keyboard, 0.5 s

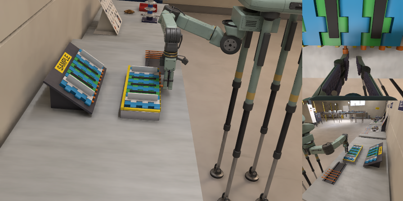R 132 720 1536, 1 100 0, 1 0 100, 18. Base. Camera 769, 3 47 88, 100 -7 0

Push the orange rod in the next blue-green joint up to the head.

> a8
